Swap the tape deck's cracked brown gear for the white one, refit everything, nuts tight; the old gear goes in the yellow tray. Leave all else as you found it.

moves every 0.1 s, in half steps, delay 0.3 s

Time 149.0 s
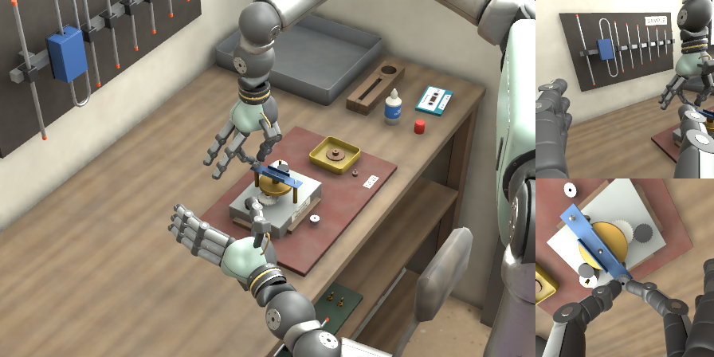C541 R490782593500600500405500468003t500488643i523591638m500509645r477592638e549685631 L475757524449486585582524553126t500576645i523426647m500426647r477426647e581789448

R504496499500540500500t500499500i500506496m500499499r500506496
R502494499500480500500t500494501i500513491m500505501r500511492
R503494497500422500500t500493502i500514490m500507502
R502494499500390500500m500507502r500508493e496478489
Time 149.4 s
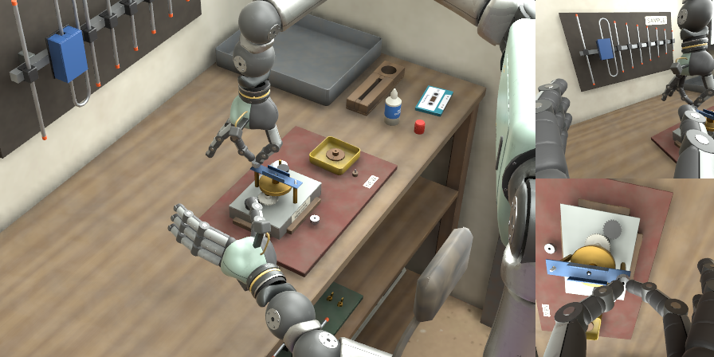C541 R490782594500600500407500537001t500490643i523588640m500509645r477590639e549686632 L475757524449487585582524553126t500576645i523426647m500426647r477426647e581789448

R502496499502382500500m500504501
R502498500502380500500
R502500500502380500500e497476487
R502498499500380500500r500503498
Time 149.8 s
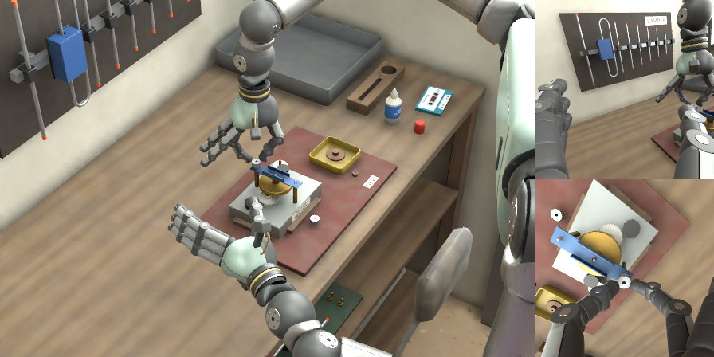C541 R490781593500600500402500479013t500484645i523602630m500515647r477600631e549684631 L475757524449486585582524553126t500576645i523426647m500426647r477426647e581789448

R502498499500380500500
R502498500500380500500r500504496e497478485
R502498500502382500500r500502498
R502498499502382500500e496474481
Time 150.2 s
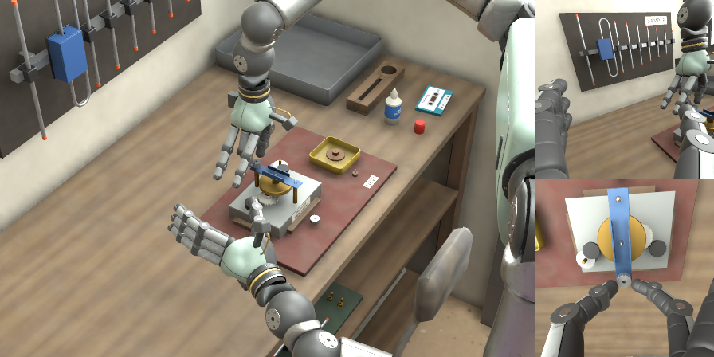C541 R490781593500600500456500410015t500483645i523602630m500516647r477600632e549679629 L475757524449486585582524553126t500576645i523426647m500426647r477426647e582788448

R502498499500386500500e496488489
R502498499500386500500
R502500500500386500500e498504500
R500498500500388502500
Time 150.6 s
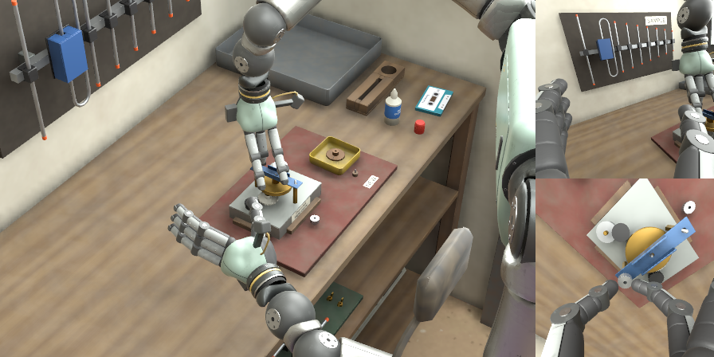C541 R490781593500600500551500414015t500483645i523602630m500516647r477602629e549673625 L475757524449486585582524553126t500576645i523426647m500426647r477426647e582788448

R502498500500386502500e499500498
R502498499502386500500
R502498499502388500500e496506499
R502498499500386500500
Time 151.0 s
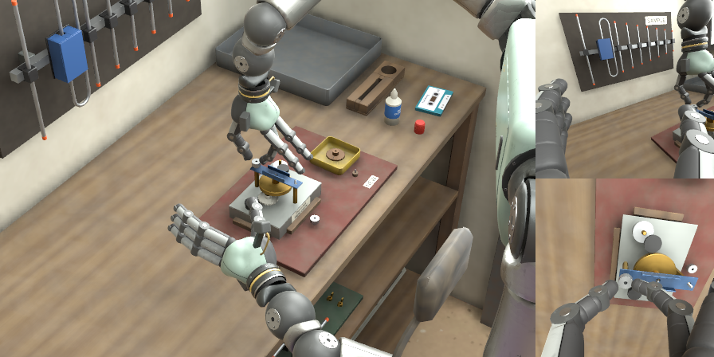C541 R490781593500600500596500473015t500483645i523602630m500516647r477602629e549672625 L475757524449487585582524553126t500576645i523426647m500426647r477426647e582788448

R502500500500388500500e498508501
R502498500500386502500
R502498500500388500500e499502498
R502498499502386500500e497500495
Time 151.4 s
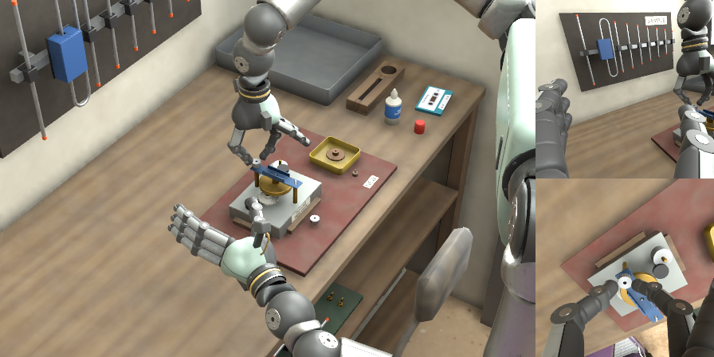C541 R490781593500600500577500563015t500483645i523602630m500516647r477602629e549672625 L475757524449486585582524553126t500576645i523426647m500426647r477426647e582788448

R502498499502388500500e497502497
R502498499500386500500
R502500499500386500500
R502498500500386502500
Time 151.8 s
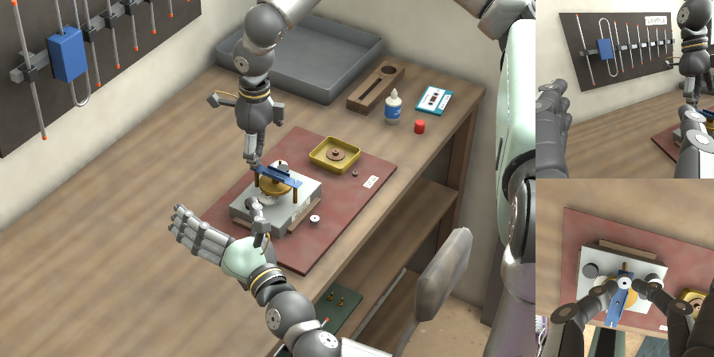C541 R490781593500600500514500599015t500483645i523602630m500516647r477602629e549672625 L475757524449486585582524553126t500576645i523426647m500426647r477426647e581789448

R502498499500426500500
R502498499500472500500
hold
hold
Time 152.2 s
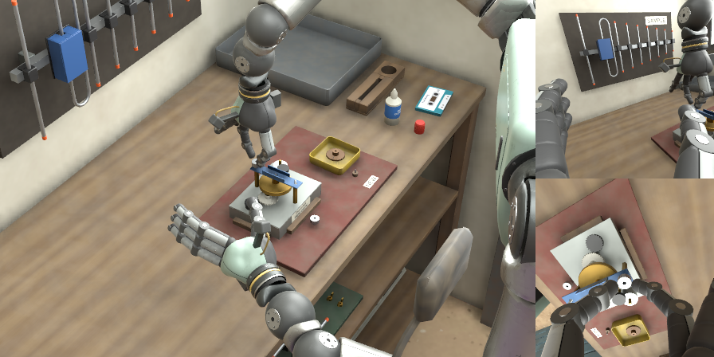C541 R490781593500600500437500578015t500483645i523602630m500516647r477602629e549669623 L475757524449486585582524553126t500576645i523426647m500426647r477426647e581789448

R501502502t500502500m500499500
R501508502500508500500t500505500m500495500
R502506500500550500500e496530516
R500502498500594500500t500500499m500495500e497554530
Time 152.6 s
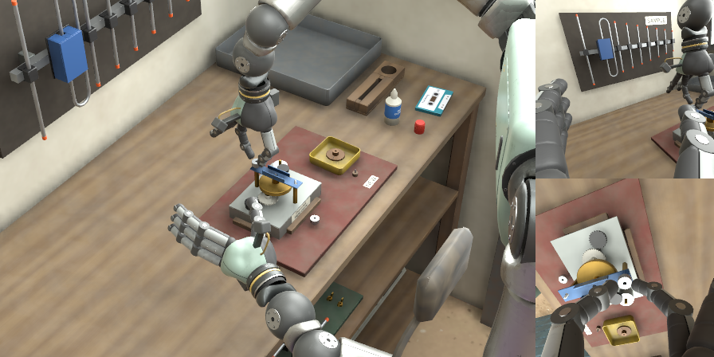C541 R490781593500600500433500574015t500483645i523602630m500516647r477602629e548668622 L475757524449486585582524553126t500576645i523426647m500426647r477426647e581789448

R500500500500616500500t500503499m500495498
R502500500500622500500t500505498i500498502m500491496r500496503
R502500500500622500500t500506498i500497503r500494505
R500500498500620500500t500507498i500496503r500494505
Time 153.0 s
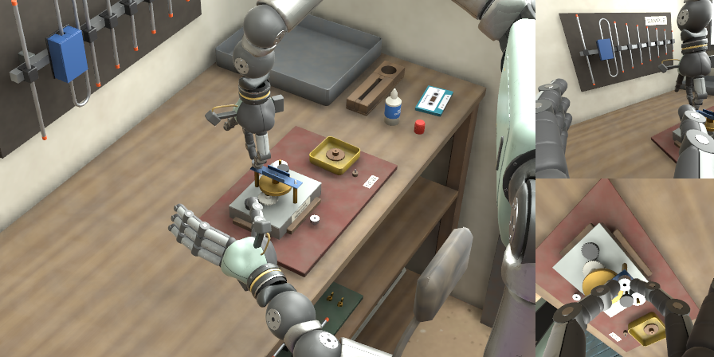C541 R490782593500600500473500596011t500485645i523602630m500514647r477602629e548674626 L475757524449486585582524553126t500576645i523426647m500426647r477426647e581789448

R502502499500620500500t500506498i500496503r500495504e497522505
R502502499498620500500m500493498r500495504
R502502499498620500500t500504499i500495504m500492498r500495503
R501502496500620500500t500504499i500494505m500491497r500495504
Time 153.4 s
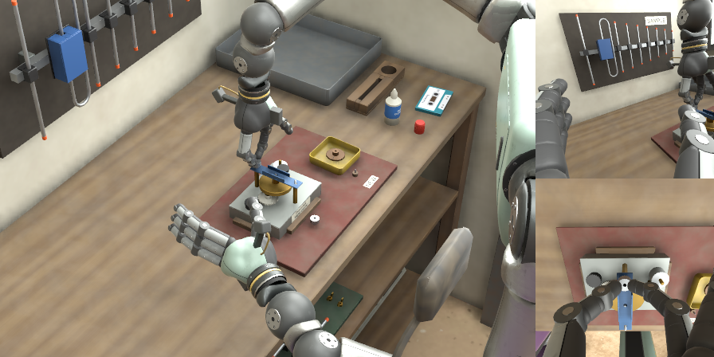C541 R490782594500600500559500581005t500488644i523599633m500511645r477597634e549681629 L475757524449486585582524553126t500576645i523426647m500426647r477426647e581789448

R501502496500620500500t500504498i500493505m500490496r500495503e495508497
R499504496498620500500t500504498i500496503m500489495r500495503e495502495
R499504496498620500500t500504498i500499501m500487494e497506497
R499502498498620500500t500505498i500498501m500486494r500495503e497506497
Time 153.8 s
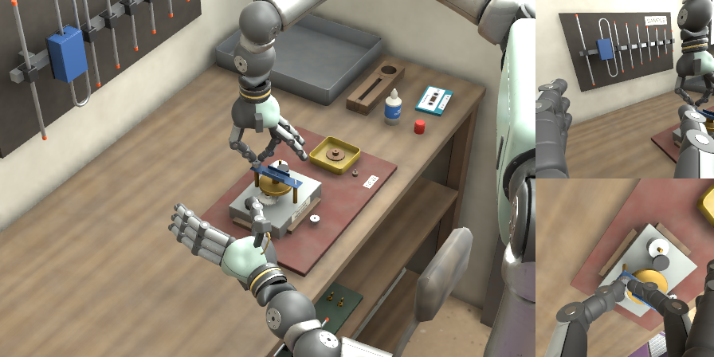C541 R491782594500600500600500504001t500491643i523594637m500511646r477592638e549685631 L475757525449487585582524553126t500576645i523426647m500426647r477426647e581788448

R499502498500618500500i500498501m500485493r500495503e497496495
R499502498500622500500t500506497m500484492r500494503
R499502498500622500500t500507497i500496502m500483492r500495503e497502497
R498502500500620502500i500495503r500495502
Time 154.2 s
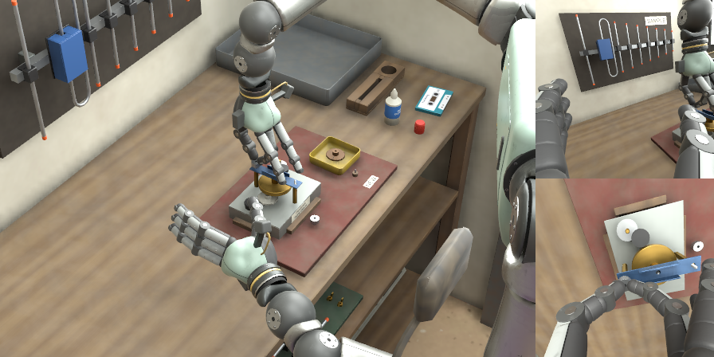C541 R491782594500600500566500425001t500492643i523590639m500511646r477586641e549685631 L475757524449486585582524553126t500576645i523426647m500426647r477426647e581789448

R498502501500622502500i500494503e499498498
R498502501498622501500i500495503r500497501e499498498
R498502501500620500500e499500498
R499502504500620500500i500496502e499500498
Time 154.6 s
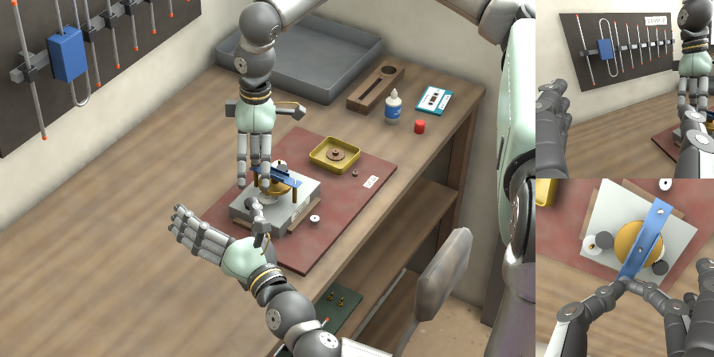C541 R491782593500600500482500402001t500492643i523586642m500510645r477580644e549686631 L475757524449486585582524553126t500576645i523426647m500426647r477426647e581788448

R499502504500620500500
R501502504500620500500e498504500
R501502504500620500500e500500500
R503502505500612500500i500499500
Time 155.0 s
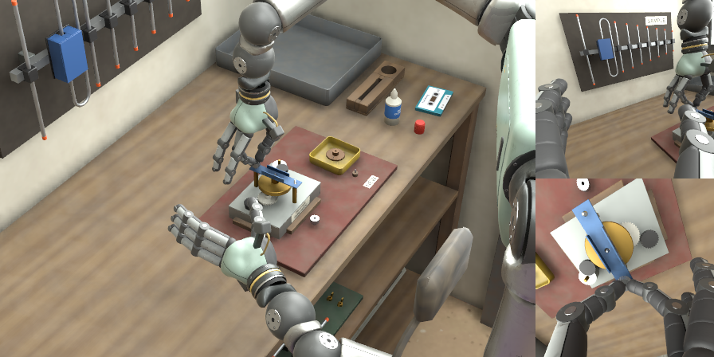C541 R490782593500600500412500453001t500491643i523581644m500510645r477578645e548685631 L475757524449486585582524553126t500576645i523426647m500426647r477426647e581789448

R503496505500570500500t500504498i500505497m500489495r500506497
R505492505500518500500t500497501i500514492m500498499r500514492
R504492501502456500500t500492502i500518489m500505501r500521487
R504492499502406500500t500492502i500516489m500506501r500515490e498478491
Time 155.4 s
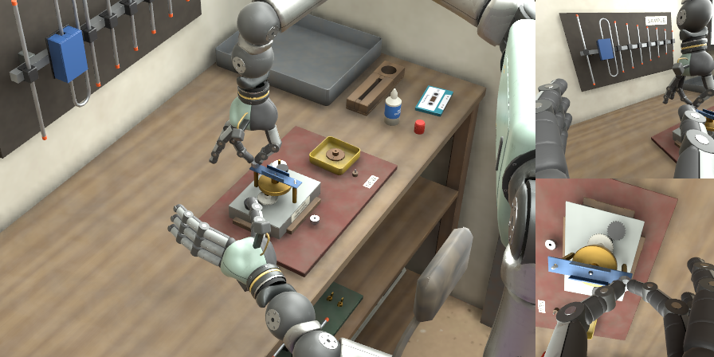C541 R490782593500600500407500536001t500491643i523579644m500510645r477579644e549687632 L475757524449486585582524553126t500576645i523426647m500426647r477426647e581789448

R503496497500386500500i500512490r500510493e498474489
R500498498500382500500i500508494r500506495
R500500500500380500500
R502498500500382500500r500503497e497476487
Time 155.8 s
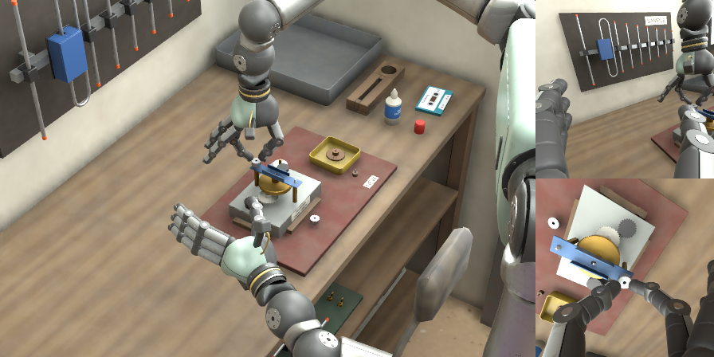C541 R491781593500600500402500481012t500484645i523598633m500514646r477597633e549683631 L475757524449486585582524553126t500576645i523426647m500426647r477426647e582788448

R502498499500380502500
R502498499500380502500
R502500499502382500500r500501500e496476483
R502498500502382500500r500500501
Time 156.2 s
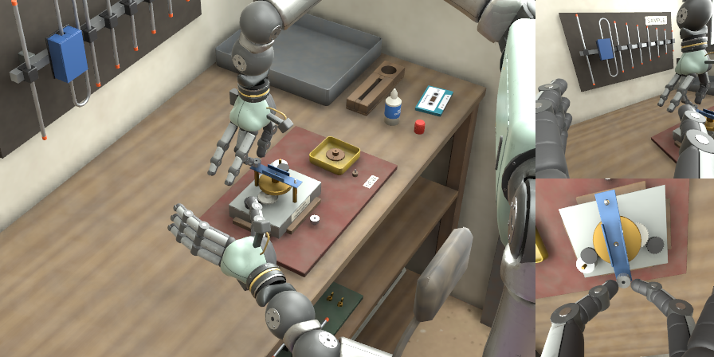C541 R490781593500600500455500411014t500483645i523603629m500515646r477602629e549678629 L475757524449486585582524553126t500576645i523426647m500426647r477426647e581788448

R502498499500384500500r500500501e498472481
R502498500500384500500e498490491
R502498500500386500500
R502500500500386502500r500501499e498504500
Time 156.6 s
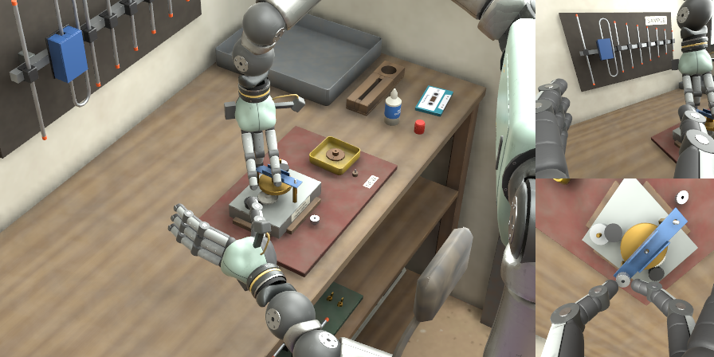C541 R490781593500600500540500408015t500483645i523603629m500515646r477603629e549673625 L475757524449486585582524553126t500576645i523426647m500426647r477426647e582788448

R502498499501388502500
R502498499502386500500e498504500
R502496499500388500500
R502500500500388500500e498504500
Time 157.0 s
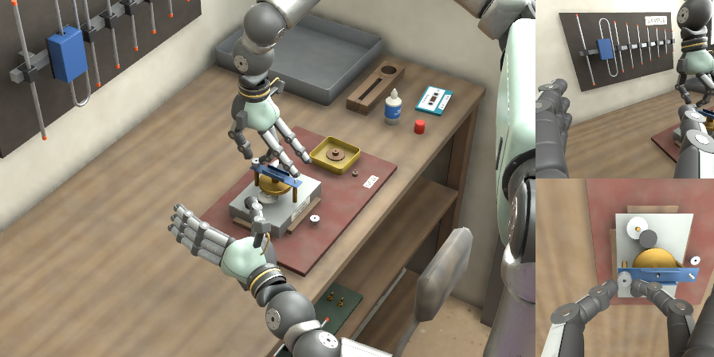C541 R490781594500600500596500471015t500483645i523603629m500515646r477601630e549672625 L475757524449487585582524553126t500576645i523426647m500426647r477426647e581789448

R500498500501386502500e497502497
R502500500500386500500e498504500
R502498499500386500500e498504500
R502498499500388500500e498502500
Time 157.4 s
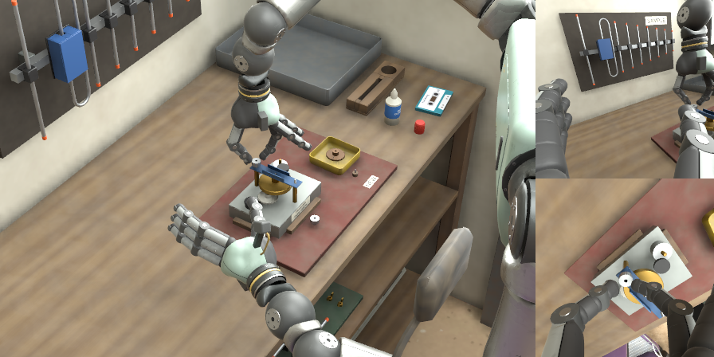C541 R490781594500600500585500552015t500483645i523603629m500515646r477601630e549672625 L475757524449486585582524553126t500576645i523426647m500426647r477426647e581789448

R502498499501388502500e497498495
R502498500501386502500e497500495
R502498500500386500500
R502498499500384500500
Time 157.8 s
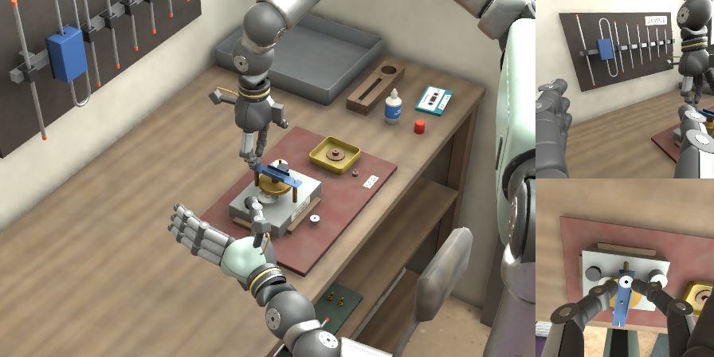C541 R490781593500600500527500596015t500483645i523603629m500515646r477601630e549672625 L475757524449486585582524553126t500576645i523426647m500426647r477426647e581788448

R502498499500398500500
R502498499500446500500
hold
hold
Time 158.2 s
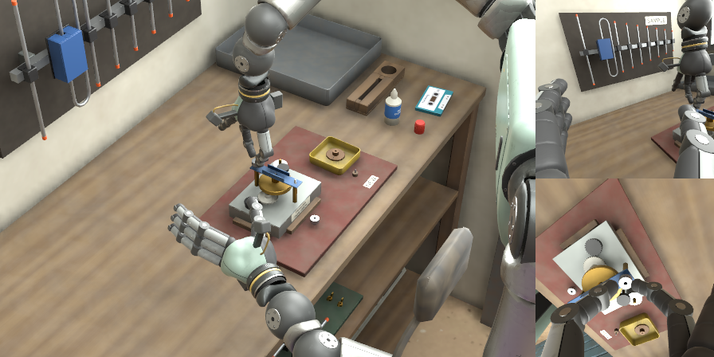C541 R490781593500600500438500579015t500483645i523603629m500515646r477601630e549669623 L475757524449486585582524553126t500576645i523426647m500426647r477426647e581789448

R503506503500500500500t500501500
R503510505500508500500t500505500m500496500
R501508502500550500500e496530516
R500502500500594500500t500503500m500499500e498548528
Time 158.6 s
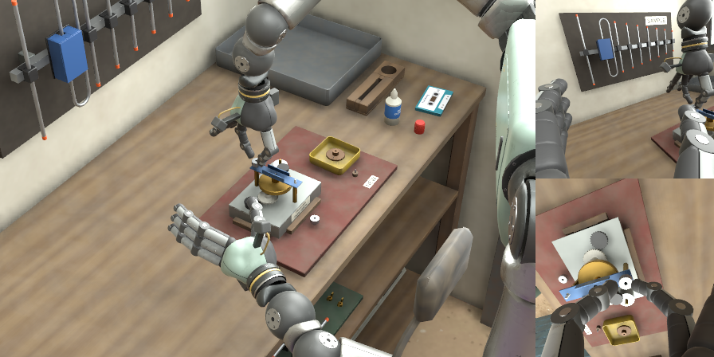C541 R490781593500600500433500574015t500483645i523603629m500515646r477601630e549668622 L475757524449486585582524553126t500576645i523426647m500426647r477426647e581789448

R502500500500616500500t500504498i500499501m500494498r500500499e499556531
R502502500500620500500t500505497i500497503m500492496r500498501
R502500500500620500500t500507497i500496504m500490496r500498502
R502500500500620500500i500496504m500492497r500499501e497522505
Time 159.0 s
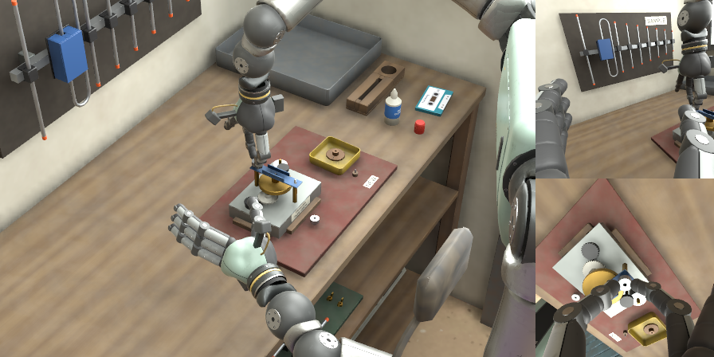C541 R491782594500600500485500599012t500485645i523603629m500514647r477601631e549677628 L475757524449486585582524553126t500576645i523426647m500426647r477426647e581788448

R502500500500620500500m500493498
R502502500500620500500i500498502
R502502500498620500500t500504499r500499500e497520503
R502502499498620500500t500504499m500493498r500499501
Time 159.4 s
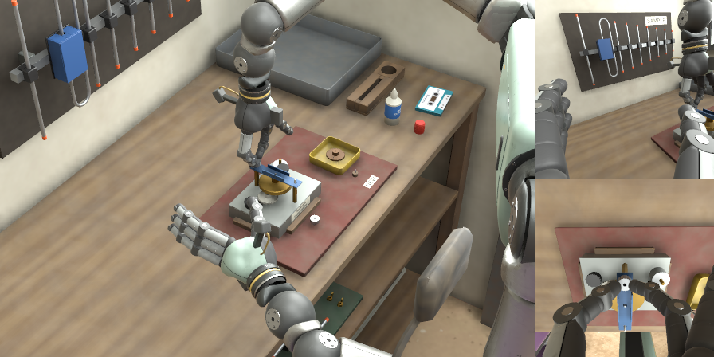C541 R490782594500600500559500580008t500487644i523598633m500512645r477597634e549681630 L475757524449486585582524553126t500576645i523426647m500426647r477426647e581788448

R502504499500620500500i500498501m500492497r500498501e495508497
R500504498500620498500t500504498i500498501m500490496r500495503
R500504498498622500500t500505498i500498501m500489496r500496503e495510497
R500504498498622500500t500505498m500488495r500493504e497498495
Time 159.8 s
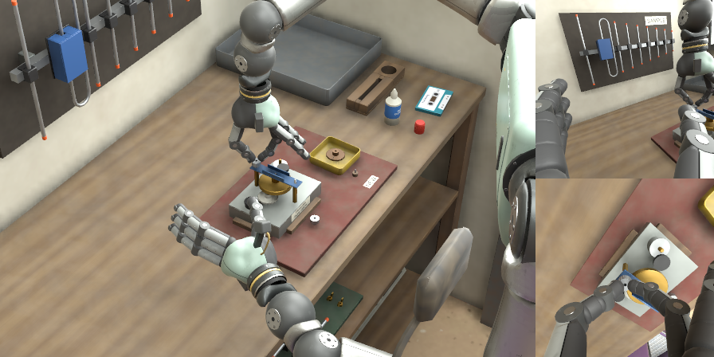C541 R491782594500600500600500504003t500490643i523596635m500511645r477597634e549685632 L475757524449487585582524553126t500576645i523426647m500426647r477426647e581789448

R500504498500620500500t500505498i500501499m500487495r500493504e497496495
R499504498500620500500t500506498i500502499m500486494r500493504e497504497
R498504500500622500500i500502499m500484493r500493504e497502497
R498504500498622500500t500507497i500502499r500494503
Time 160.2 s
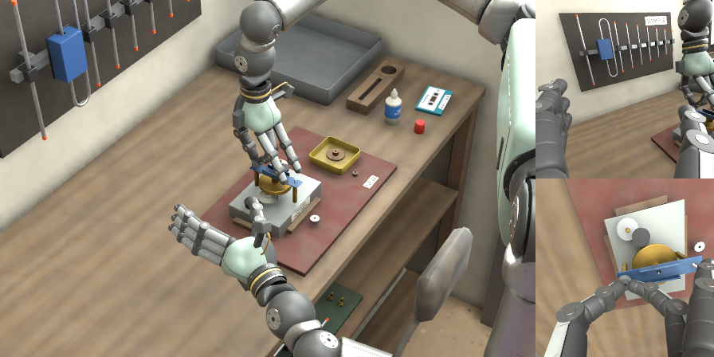C541 R491782594500600500566500425002t500492643i523589640m500511645r477590638e549685632 L475757524449486585582524553126t500576645i523426647m500426647r477426647e581788448

R498504500500620500500r500494503e499500498
R498504501500620500500
R500504502500622500500i500499501m500484493r500496502e499498498
R500504502500622502500e500498500
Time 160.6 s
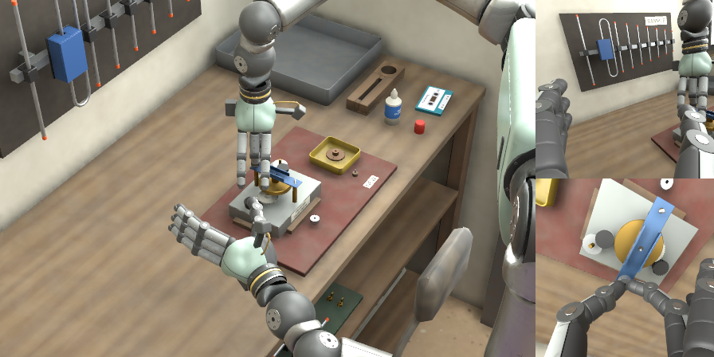C541 R491782594500600500471500404001t500492643i523590639m500511645r477582643e549685631 L475757524449486585582524553126t500576645i523426647m500426647r477426647e581788448

R500504502500620502500e500500500
R501504502498622500500e500500500
R501504502498618500500
R501502502500610500500
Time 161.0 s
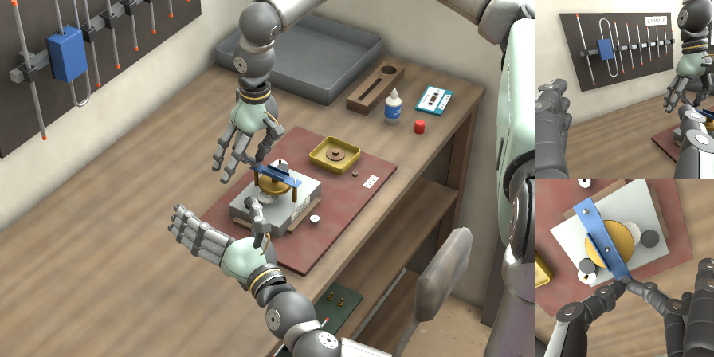C541 R491782594500600500411500454001t500491643i523589640m500510645r477578645e549685631 L475757524449486585582524553126t500576645i523426647m500426647r477426647e581788448

R503498503500570500500t500504498i500504497m500489495r500506497e498506500
R503492503500518500500t500497501i500506495m500498499r500517491e499482494
R504492501502456500500t500492502i500512491m500505501r500518489e498472489
R504494499502406500500t500492502i500512491m500507501r500516490e497472487
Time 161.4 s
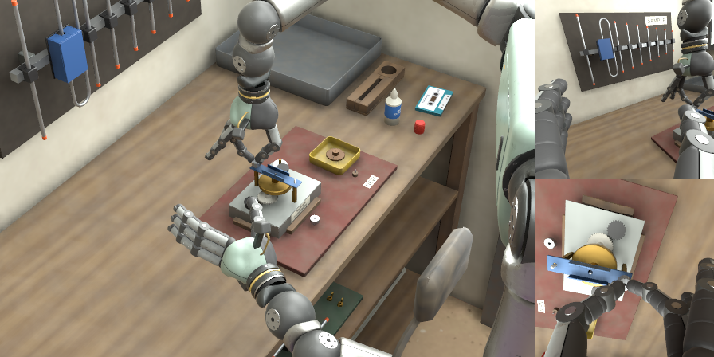C541 R490782594500600499407500536001t500491643i523589640m500510645r477579645e549687632 L475757524449487585582524553126t500576645i523426647m500426647r477426647e581788448

R502496499502386500500
R502498500500382500500m500503501r500506495
R502498500500382500500
R502500499500382500500r500504496
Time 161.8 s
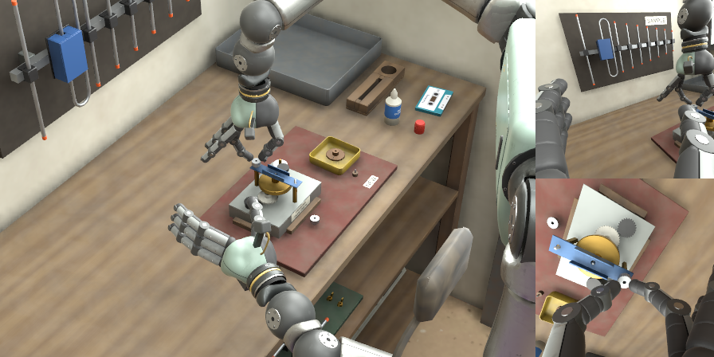C541 R491781594500600500400500492011t500485645i523600631m500514646r477595635e549682631 L475757524449486585582524553126t500576645i523426647m500426647r477426647e582788448

R502498499500382500500r500504496e497478485
R502498499500382502500
R502498499501384502500
R502498500502382500500r500506494
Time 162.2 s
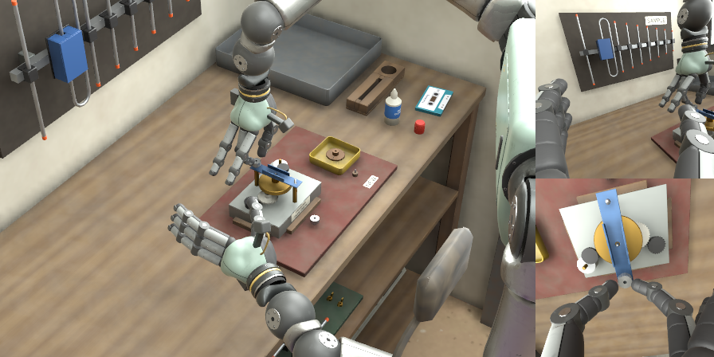C541 R491781594501600500444500417015t500483645i523602629m500516647r477598633e549679629 L475757525449487585582524553126t500576645i523426647m500426647r477426647e582788448

R502498500502382500500e496496493
R500500498500384500500
R502500499500382500500r500504496e496506499
R502498500500382500500
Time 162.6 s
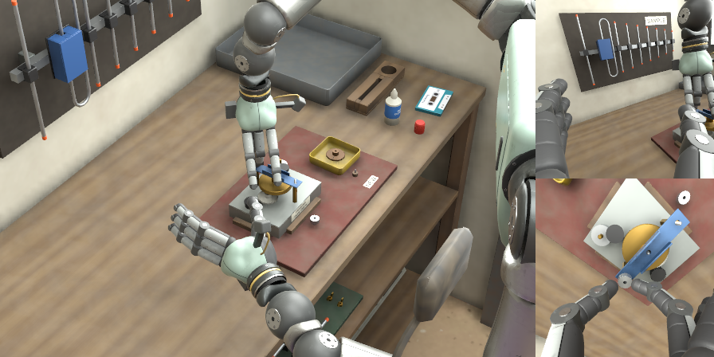C541 R490781594500600500539500408015t500483645i523602629m500516647r477599633e549674626 L475757524449486585582524553126t500576645i523426647m500426647r477426647e581789448

R502498500500382500500e498504500
R502498499501382502500
R502498499501382502500e498504500
R502498500500382500500r500504496e498508501
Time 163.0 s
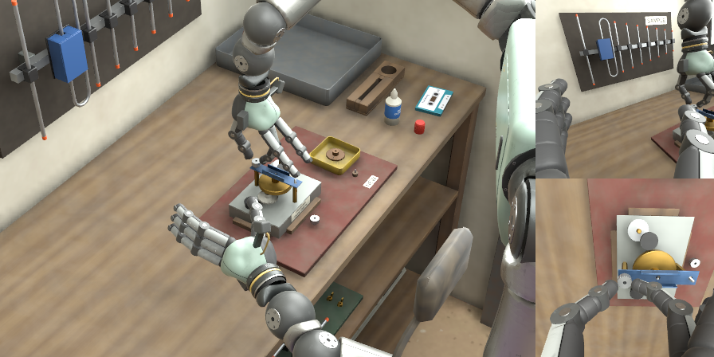C541 R490781594500600500593500462015t500483645i523602629m500516647r477599633e549673626 L475757524449487585582524553126t500576645i523426647m500426647r477426647e581788448

R502500500500382500500e497504497
R502498500502382500500e497502497
R502496499502380500500
R502498499500384500500r500504496e498504500
